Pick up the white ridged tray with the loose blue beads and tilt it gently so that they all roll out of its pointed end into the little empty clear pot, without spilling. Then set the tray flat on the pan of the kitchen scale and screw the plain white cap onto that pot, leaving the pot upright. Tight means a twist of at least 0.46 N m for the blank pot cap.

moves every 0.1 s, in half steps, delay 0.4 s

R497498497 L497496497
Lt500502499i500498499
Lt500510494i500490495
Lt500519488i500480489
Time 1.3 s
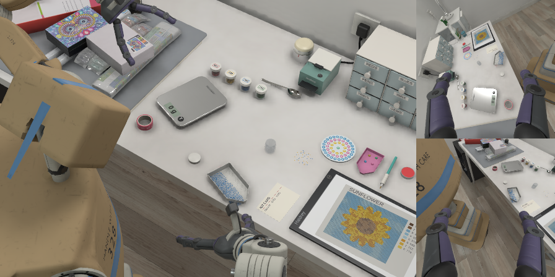C550 R508798437462563568590509542126t500426646i500574647e514776344 L469786567570559459433533433126t500575646i500426647e373762564

Lt500523483i500475484
Lt500519485i500480486
Lt500510491
hold
Lt500500499
Lt500499501i500501500
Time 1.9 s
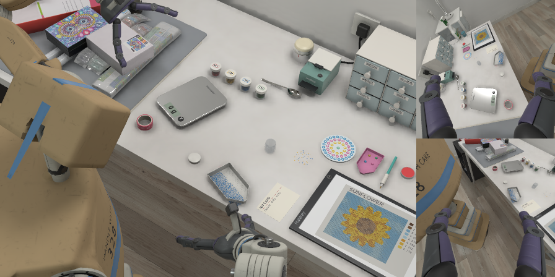C550 R508798437462563568590509542126t500426646i500574647e514776344 L469785567570559459433533433126t500596632i500405635e373762564

L506500500502500499500t500488510i500513508
L517504501503500497500
L539512505503498495500t500488509i500513508
L563520508505496490500t500494505i500510507
L586526507507496486500t500495504i500506504
L605528504505494482500t500496503i500505503
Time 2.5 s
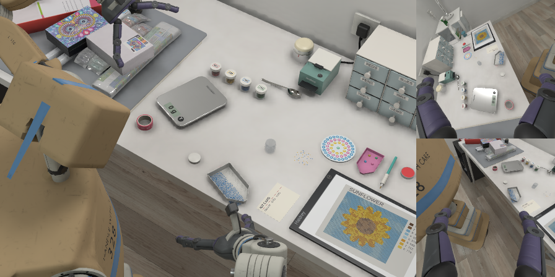C550 R508798437462563568590509542126t500426646i500574647e514776344 L470786568570559459433533433126t500596632i500404633e373763565

L614526496503490479500i500504502
L617524488501488477500t500492503i500512505
L613520478497486479500t500497502i500504502
L614516469493484477500t500493503i500510504
L616516459490482477500t500499501i500500501
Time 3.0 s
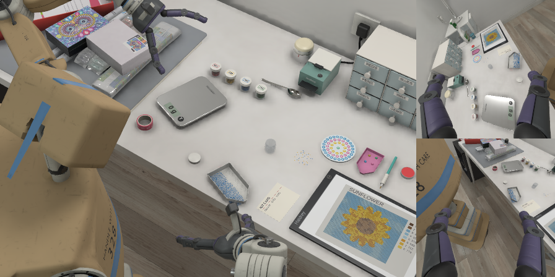C550 R508798437462563568590509542126t500426646i500574647e514776344 L493793570578552464440543433126t500585640i500416641e384768574

R499498498 L609514452486478478500t500502499i500495498
L605516440480474477500
L597520431474472480500
L587530424468466485500
L572542418462462490500
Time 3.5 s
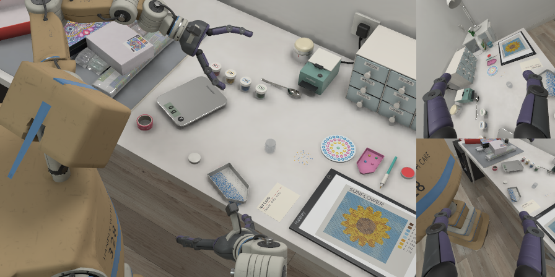C550 R508798437462563568590509542126t500426646i500574647e514776343 L526799563590534473458548423126t500578643i500425645e403775583

L548558415458458497500
L524574415456456507500e618580455
L498580425462458515500e596576448
L480576438470464518500e577572446
L472570450476470518500e577550443
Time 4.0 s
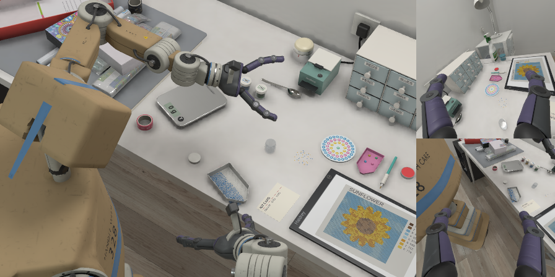C550 R509798437462563568590509542126t500426646i500574647e514776344 L550808544598517494489526404126t500582641i500419642e432787584

L470558460482476516500e587504445
L472544471489482515500e600454447
L472538480493484514500e601418446
L471534485493484514500e581422450
L470532487493482514500e552454459
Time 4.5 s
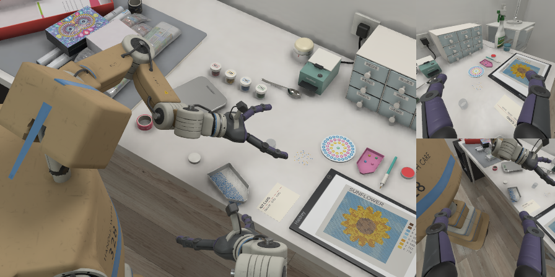C550 R508798437462563568590509542126t500426646i500574647e514776344 L548829528593533518520497402126t500582641i500418642e455804572

L449546478493478519500e528492468
L424564471491474529500e514530474
L417564475492474531500e507552475
L422554481495476528500e500558482
L441536488497482521500e495548488
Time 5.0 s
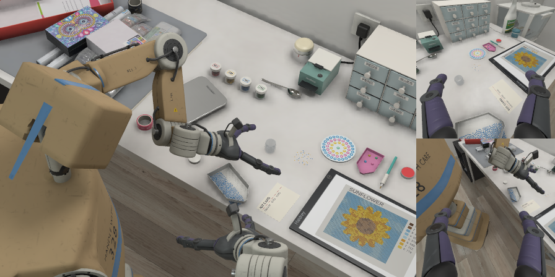C550 R509798437462563568590509542126t500426646i500574647e514776344 L541840523584546528535493406126t500582641i500419642e477788559

L459522493499490514500
L479510497501496507500
hold
hold
hold
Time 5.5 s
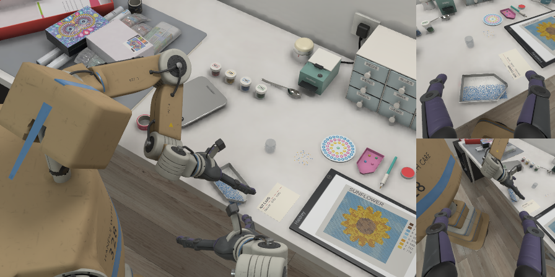C550 R509798437462563568590509542126t500426646i500574647e514776344 L522855518565564540554499416126t500582641i500419642e479797553

hold
L497496500
L494494500
hold
hold
hold
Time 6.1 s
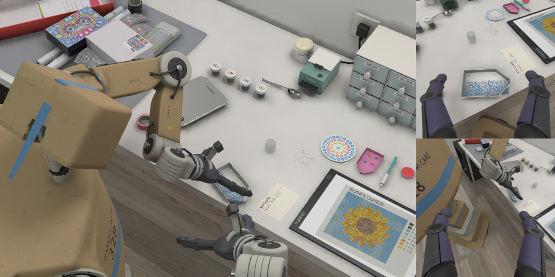C550 R509798437462563568590509542126t500426646i500574647e514776344 L520856518563566541555500416126t500582641i500419642e479799553

L498506501
L498518501500498500500
L498532501
L498544501
L498546501
L497540500
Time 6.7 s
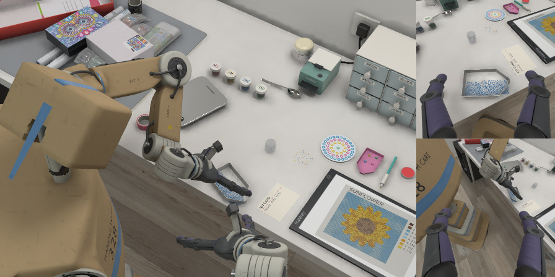C550 R509798437462563568590509542126t500426646i500574647e514776344 L520856518563566541554500416126t500582641i500419642e479799553

L497530500
L497522500
L497514500
L497508500
hold
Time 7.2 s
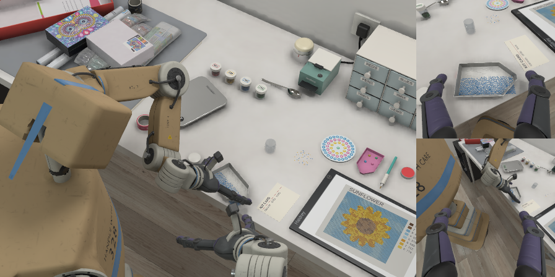C550 R509798437462563568590509542126t500426646i500574647e514776344 L521868518563566542555501417126t500582641i500419642e478806551

hold
hold
Lt500494504i500503502
hold
Lt500494503i500504502
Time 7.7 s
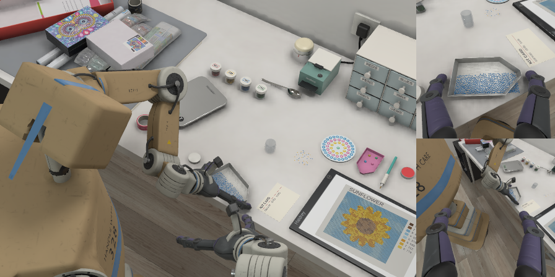C550 R509798437462563568590509542126t500426646i500574647e514776344 L521872518563566542555500417126t500582641i500419642e477808550

Lt500497502i500504503
Lt500498501i500504502
Li500504502
Lt500497500i500505501
Lt500496500i500504501
Lt500496500i500507501
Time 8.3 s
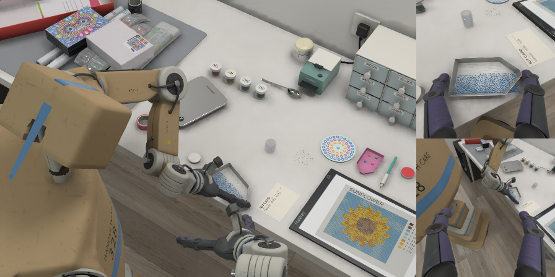C550 R509798437462563568590509542126t500426646i500574647e514776344 L521872518563566542555500417126t500576646i500422645e477808550

Lt500498501i500505502
Lt500493503i500514504
Lt500486505i500521506
Lt500484504i500523505
Lt500484504i500523505
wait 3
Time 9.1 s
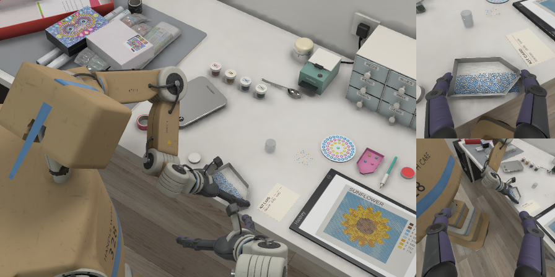C550 R509798437462563568590509542126t500426646i500574647e514776344 L521872518563566542555500417126t500572646i500430647e477808550

hold
L497490500
L497482500
L498466504e505482506
L499454508498500501500e502476514
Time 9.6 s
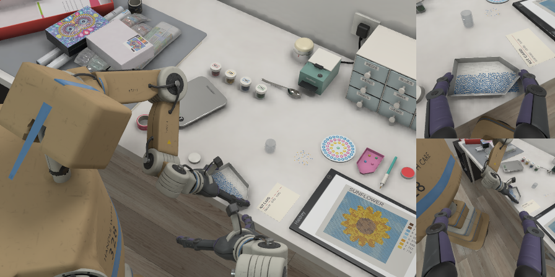C550 R509798437462563568590509542126t500426646i500574647e514776344 L521872518563566542555501417125t500571647i500430647e477808550

L504446520500504506500
L508444536499510511500
L512454550498516515500
L517468562497520518500e424558540
L521480572500520518500e425578518
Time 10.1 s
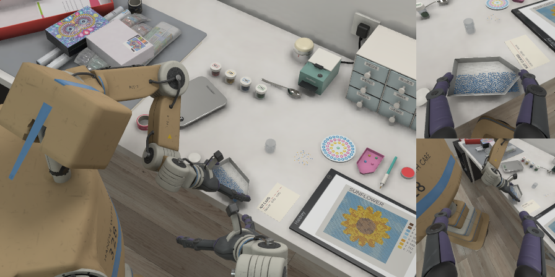C550 R509798437462563568590509542126t500426646i500574647e514776344 L521866519562566541555500417125t500571647i500430647e478804552

L520488578502518517500e439578495
L519494574502514514500e449580473
L519500571502512511500e462576456
L518504572501510510500e479564449
L515504572501508510500e494552444
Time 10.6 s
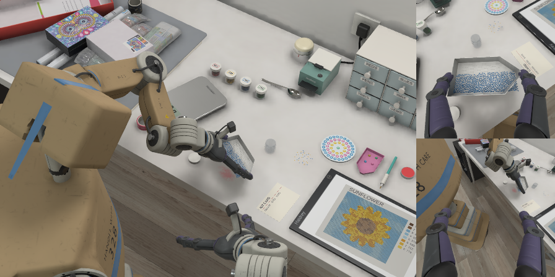C550 R509798437462563568590509542126t500426646i500574647e514776343 L525855533557577531541506409125t500571647i500430647e462813563

L513506563502506506500e505538448
L511506552501504504500e510528451
L506504534e512518463
L502502520501500502500e509510474
L499500508e507506483
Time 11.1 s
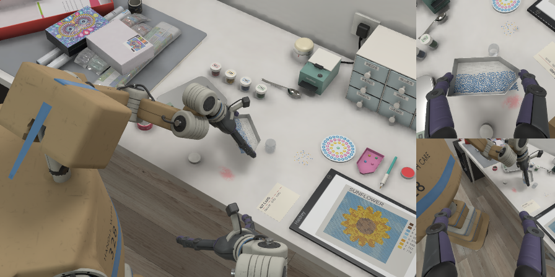C550 R509798437462563568590509542126t500426646i500574647e514776344 L531855552550583523529509405125t500571647i500430647e453831553

hold
hold
hold
hold
hold
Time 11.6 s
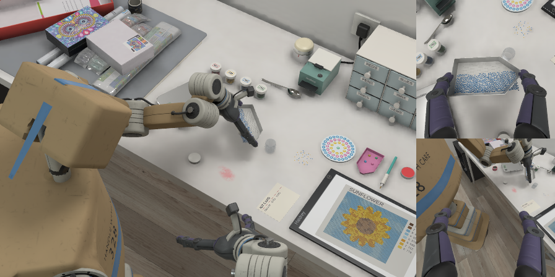C550 R509798437462563568590509542126t500426646i500574647e514776344 L532857561549584522526510404125t500571647i500430647e455835545

hold
L498496501503502503500
L501494504502506506500e509498492
L508492506502512511500
L515490508503518516500e531490484
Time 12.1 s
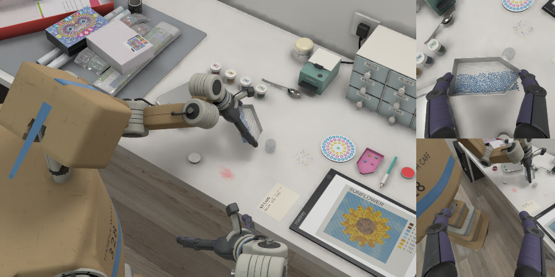C550 R509798437462563568590509542126t500426646i500574647e514776344 L533857561549584522526510404125t500571647i500430647e455835545

L521490511503522519500e540486479
L523492511504524520500e545478479
L526490512506528519500
L529490512507532517500
L530490511510538515500
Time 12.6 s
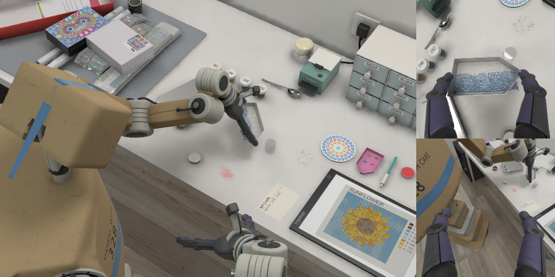C550 R509798437462563568590509542126t500426646i500574647e514776344 L535856563543588520517514402125t500571647i500430647e458834543

L533490508516546512500
L532488504519550507500
L531488502521550503500
L527488498523548501500
L520488493521542500500
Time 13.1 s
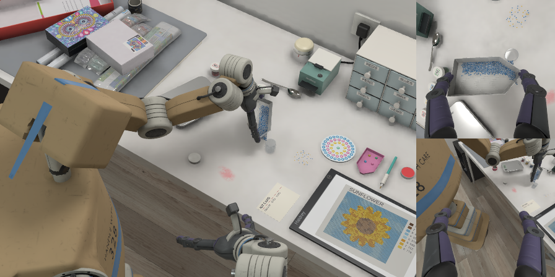C550 R509798437462563568590509542126t500426646i500574647e514776343 L542855566531594515485520403125t500571647i500430647e470826539

L513488491520536496500
L511488491519530494500
L505490490517524493500
L504490489516522491500
L502492490516518491500
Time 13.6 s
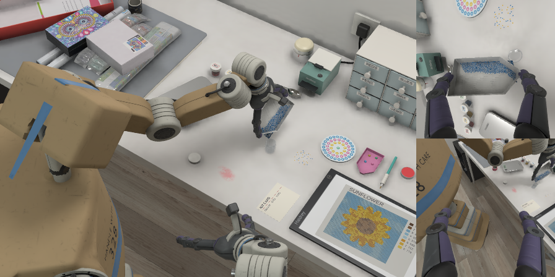C550 R509798437462563568590509542126t500426646i500574647e514776343 L551853566534592518443536426125t500571647i500430647e474824535

L499492490515514490500
L495492491515512490500
L495494491515510490500
L496496495509506492500
L497496497506502495500
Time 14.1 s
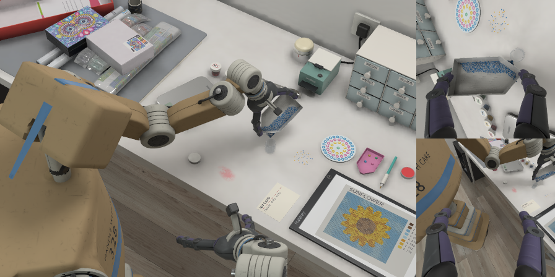C550 R509798437462563568590509542126t500426646i500574647e514776343 L554851564545586524431551448125t500571647i500430647e470829533

hold
hold
hold
hold
hold
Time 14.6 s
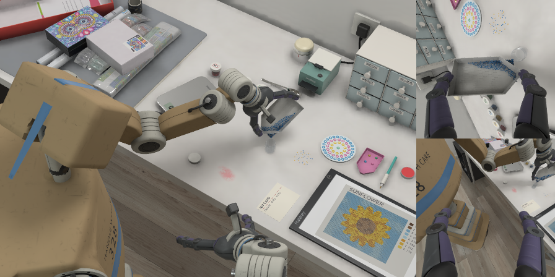C550 R509798437462563568590509542126t500426646i500574647e514776343 L553850562553579529432561460125t500571647i500430647e465834533

hold
hold
L497496497502502499500
L496496495505504496500
L493494492509506492500
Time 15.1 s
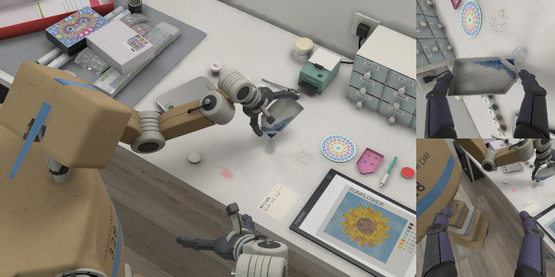C550 R509798437462563568590509542126t500426646i500574647e514776343 L553849562554579530432561460125t500571647i500430647e465834533

L492494491512506489500
L494494490514506488500
L494496490515506487500
L492496491516506488500
L493496492515506492500
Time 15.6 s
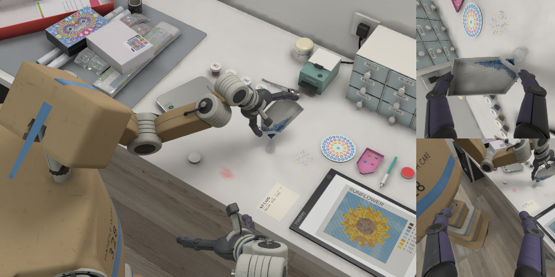C550 R509798437462563568590509542126t500426646i500574647e514776343 L553849561558575532433566465125t500571647i500430647e463836532

L499496490514508498500
L504496489515512502500
L504496489517514504500
L502496487517514504500
L502496487515514505500
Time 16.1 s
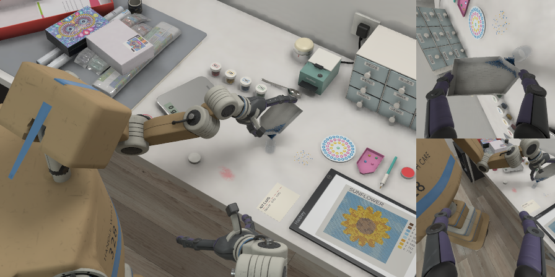C550 R509798437462563568590509542126t500426646i500574647e514776343 L552848559566565538438575479125t500571647i500430647e455840535

L504496489515512505500
L502498487517512504500
L501498489517512504500
L499498487517512504500
L499498487517512504500
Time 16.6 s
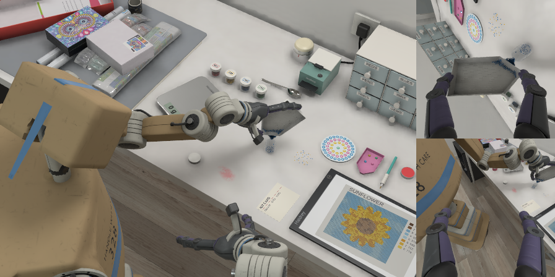C550 R509798437462563568590509542126t500426646i500574647e514776344 L554848556568562539433574499125t500571647i500430647e454839539

L499498487516510500500
L497498487514508495500
L495498488514508495500
L495498488514506495500
L495500488514506495500
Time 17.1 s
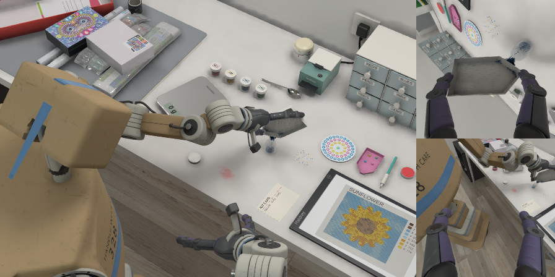C550 R509798437462563568590509542126t500426646i500574647e514776343 L555848553570558542431571518125t500571647i500430647e453836544

L494500490514506495500
L494498490514504495500
L494498490514504495500
L494500490514504495500
L494500490513504494500
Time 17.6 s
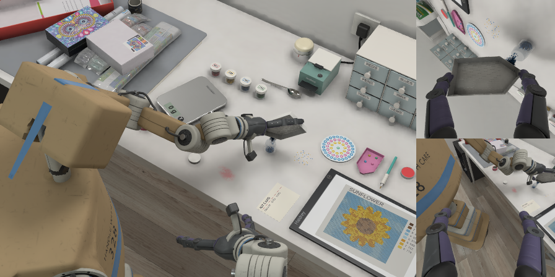C550 R509798437462563568590509542126t500426646i500574647e514776343 L554849550575549544436570532125t500571647i500430647e453832551

L494500490513504494500
L492500491516504494500
L492500491515502492500
L491500489513502491500
L489500491514502488500
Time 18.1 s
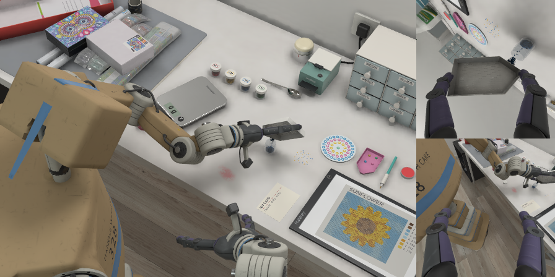C550 R509798437462563568590509542126t500426646i500574647e514776344 L553849547580538547441568544125t500571647i500430647e455829553

L489500491514502485500e489524478
L489502491515502484500e481532472
L488504492515500484500e479530470
L489504491517500483500e479528470
L489504491517502483500e481526472
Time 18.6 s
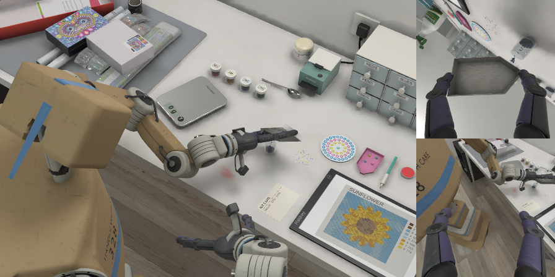C550 R509798437462563568590509542126t500426646i500574647e514776344 L551849545584525549449566555125t500571647i500430647e455831550

L488506492515502484500e479524470
L488504492514502485500e482520470
L492504494511500488500e489516475
L496502495508500493500e495510483
L496500498505500496500
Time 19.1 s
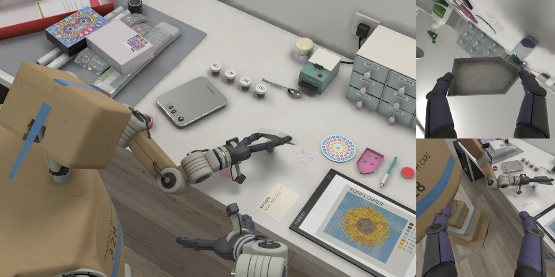C550 R509798437462563568590509542126t500426646i500574647e514776344 L549851543587505550459564565125t500571647i500430647e450839543

hold
hold
hold
L498486501493500498500
L497476503486498496500e496502498
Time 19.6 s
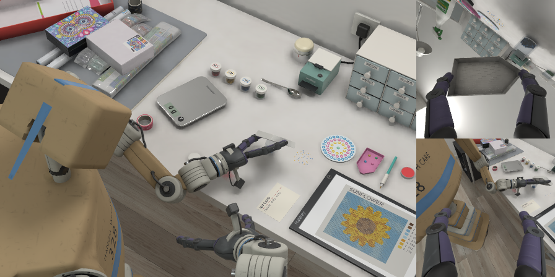C550 R509798437462563568590509542126t500426646i500574647e514776344 L548852542587494550464562570125t500571647i500430647e446843538

L492468507472496493500e486510491
L487464509458494489500i500522504e479514482
L479464518448490487500e472518471
L473470529443486484500e470520463
L467478535442484482500e476516473
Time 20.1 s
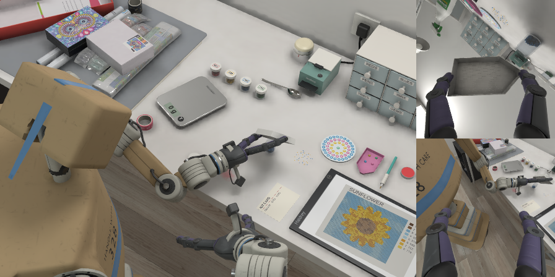C550 R509798437462563568590509542126t500426646i500574647e514776344 L547849542586497551465568565125t500571647i500430647e446843538

L462482539442482479500e484510482
L462488541442480479500e483510475
L459492544445478479500e485508473
L456494547446476478500e486508469
L454496548446474478500e491508468
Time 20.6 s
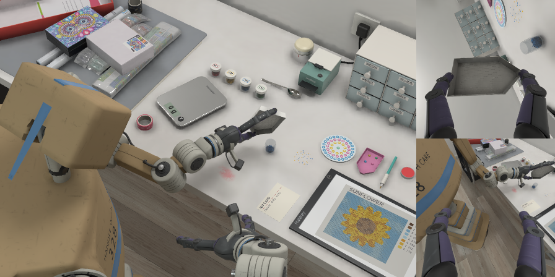C550 R509798437462563568590509542126t500426646i500574647e514776344 L542842548581511557470592524125t500571647i500430647e438847531

L454500548448474477500e498506473
L451502551448472477500e501506465
L453504552450470477500e509502468
L453508552452466476500e516500470
L451510551452466476500e523498469
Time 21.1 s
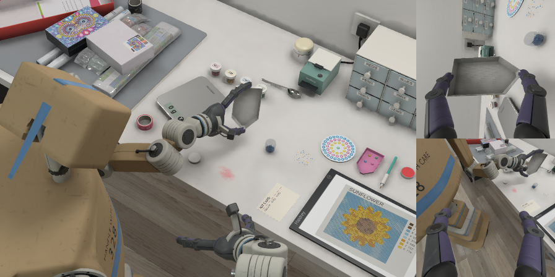C550 R509798437462563568590509542126t500426646i500574647e514776344 L529841562572530563495593463125t500571647i500430647e434850524

L450512552452464476500e532494464
L454514551455464476500e539490469
L454516551458462476500e547488475
L454522551458460476500e552486481
L454528548458458476500e541486507
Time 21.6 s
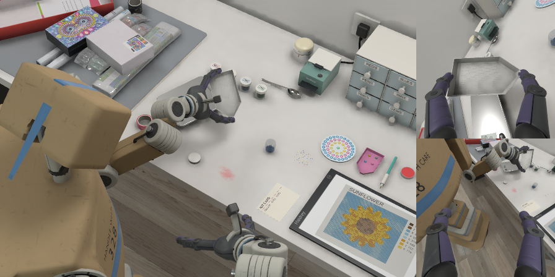C550 R509798437462563568590509542126t500426646i500574647e514776344 L515844576561545565530562428125t500571647i500430647e435851516

L457534545459456477500e524490524
L460540546462458478500e512494516
L466548537476470484500
L476554527488484492500
L485548513
